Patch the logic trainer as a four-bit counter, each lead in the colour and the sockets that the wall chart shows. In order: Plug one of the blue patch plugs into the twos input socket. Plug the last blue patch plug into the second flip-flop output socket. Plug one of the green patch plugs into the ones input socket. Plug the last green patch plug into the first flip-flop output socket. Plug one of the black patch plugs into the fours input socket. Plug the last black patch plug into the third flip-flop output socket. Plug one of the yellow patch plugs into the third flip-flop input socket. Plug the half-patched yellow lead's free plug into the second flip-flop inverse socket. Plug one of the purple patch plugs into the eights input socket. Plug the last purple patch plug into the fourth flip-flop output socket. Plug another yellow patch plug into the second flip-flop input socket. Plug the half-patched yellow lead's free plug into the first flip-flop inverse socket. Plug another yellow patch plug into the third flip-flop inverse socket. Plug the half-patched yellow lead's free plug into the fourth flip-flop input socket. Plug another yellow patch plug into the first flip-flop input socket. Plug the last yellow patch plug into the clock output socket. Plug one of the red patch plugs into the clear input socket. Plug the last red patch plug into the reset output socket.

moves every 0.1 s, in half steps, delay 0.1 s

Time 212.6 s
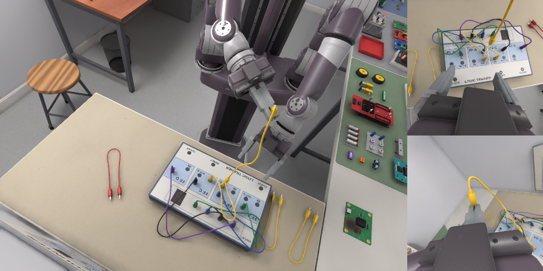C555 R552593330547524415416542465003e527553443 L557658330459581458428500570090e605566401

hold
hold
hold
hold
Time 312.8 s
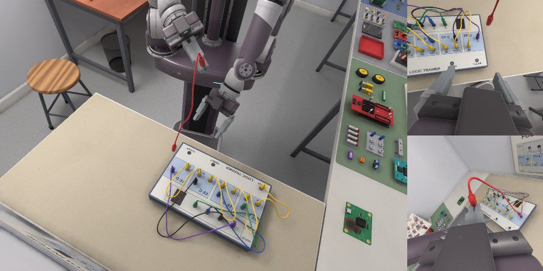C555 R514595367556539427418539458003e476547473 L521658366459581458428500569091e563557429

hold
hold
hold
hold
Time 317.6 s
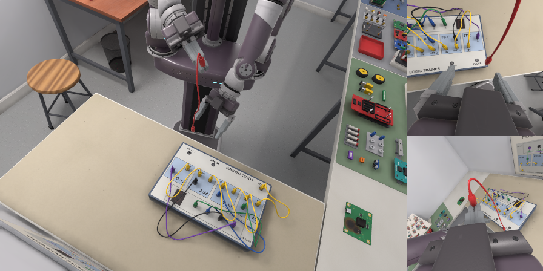C555 R514595367556539427418539458003e476547473 L521658366459581458428500569091e563557429

hold
hold
hold
hold
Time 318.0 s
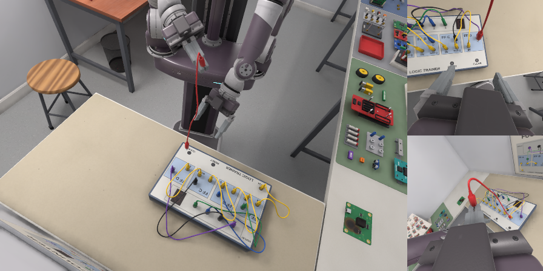C555 R514595367556539427418539458003e476547473 L521658366459581458428500569091e563557429

hold
hold
hold
hold
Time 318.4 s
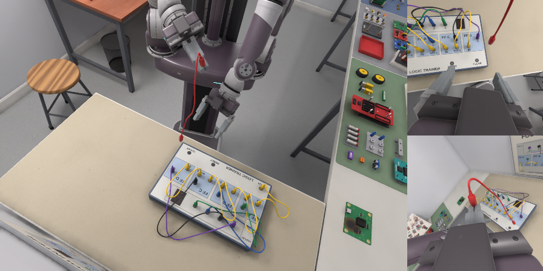C555 R514595367556539427418539458003e476547473 L521658366459581458428500569091e563557429

hold
hold
hold
hold
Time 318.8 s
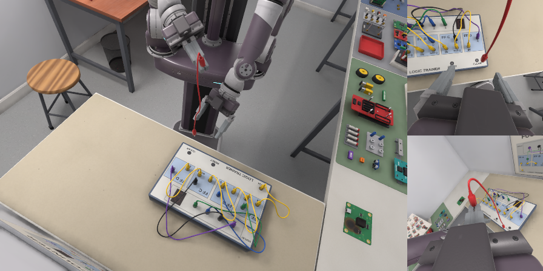C555 R514595367556539427418539458003e476547473 L521658366459581458428500569091e563557429

hold
hold
hold
hold
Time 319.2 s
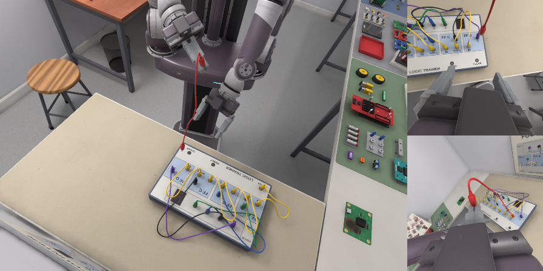C555 R514595367556539427418539458003e476547473 L521658366459581458428500569091e563557429

hold
hold
hold
hold
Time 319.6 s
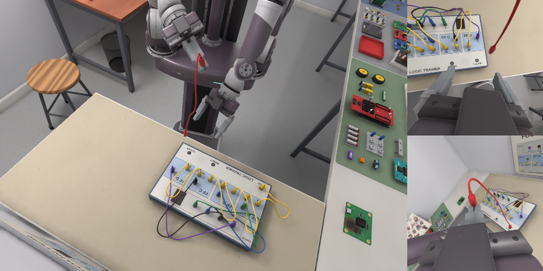C555 R514595367556539427418539458003e476547473 L521658366459581458428500569091e563557429

hold
hold
hold
hold
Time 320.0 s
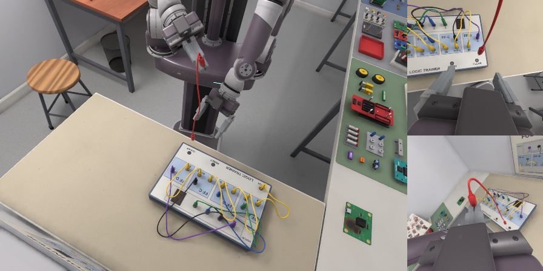C555 R514595367556539427418539458003e476547473 L521658366459581458428500569091e563557429

hold
hold
hold
hold
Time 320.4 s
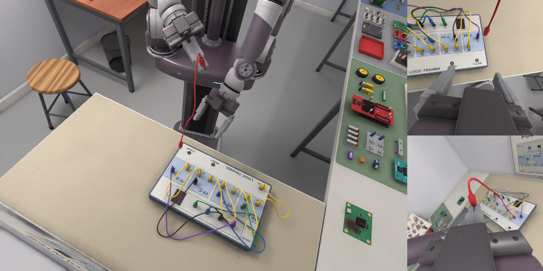C555 R514595367556539427418539458003e476547473 L521658366459581458428500569091e563557429

hold
hold
hold
hold
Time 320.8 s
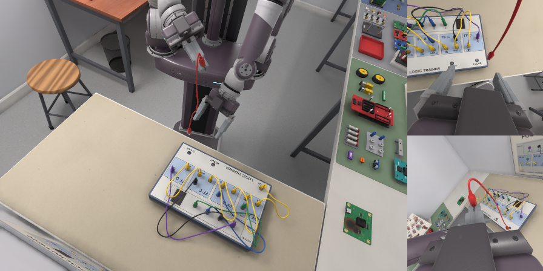C555 R514595367556539427418539458003e476547473 L521658366459581458428500569091e563557429

hold
hold
hold
hold
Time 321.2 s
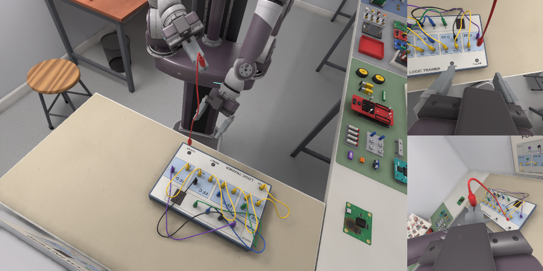C555 R514595367556539427418539458003e476547473 L521658366459581458428500569091e563557429

hold
hold
hold
hold
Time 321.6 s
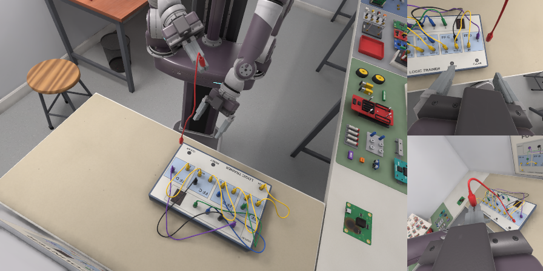C555 R514595367556539427418539458003e476547473 L521658366459581458428500569091e563557429

hold
hold
hold
hold
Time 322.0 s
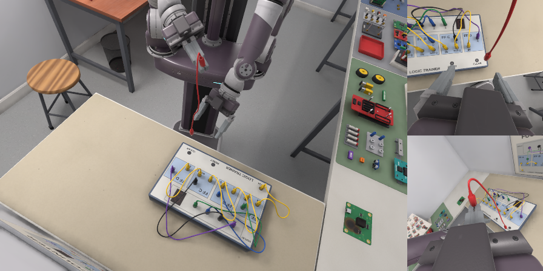C555 R514595367556539427418539458003e476547473 L521658366459581458428500569091e563557429

hold
hold
hold
hold
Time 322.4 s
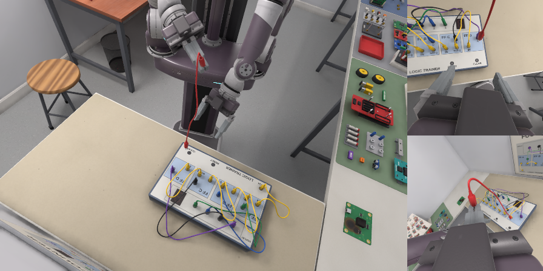C555 R514595367556539427418539458003e476547473 L521658366459581458428500569091e563557429

hold
hold
hold
hold
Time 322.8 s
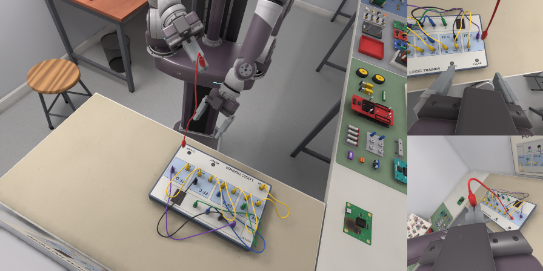C555 R514595367556539427418539458003e476547473 L521658366459581458428500569091e563557429

hold
hold
hold
hold
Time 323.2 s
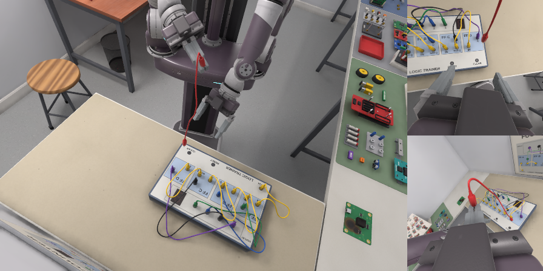C555 R514595367556539427418539458003e476547473 L521658366459581458428500569091e563557429

hold
hold
hold
hold
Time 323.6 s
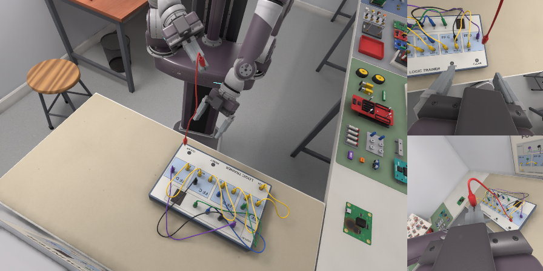C555 R514595367556539427418539458003e476547473 L521658366459581458428500569091e563557429

hold
hold
hold
hold
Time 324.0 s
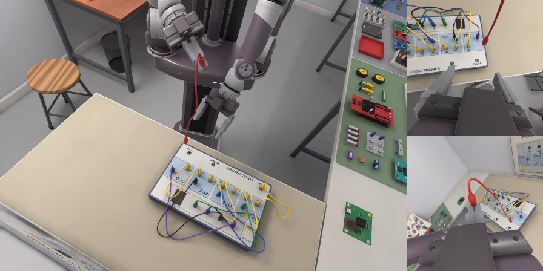C555 R514595367556539427418539458003e476547473 L521658366459581458428500569091e563557429

hold
hold
hold
hold
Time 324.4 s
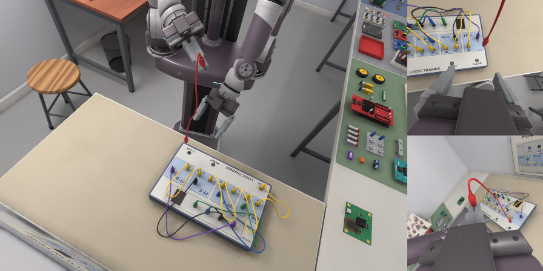C555 R514595367556539427418539458003e476547473 L521658366459581458428500569091e563557429

hold
hold
hold
hold
L488498492498500500460
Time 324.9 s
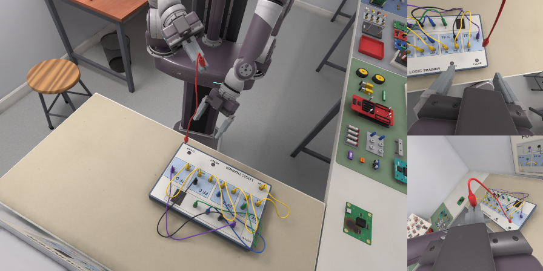C555 R514595367556539427418539458003e476547473 L521658366459581458428500569091e563557429

L476500484498500500460
L464500476500500500461e478504470
L456502470e470504464
R500500498e500500498 L452500466498502500500e470506462
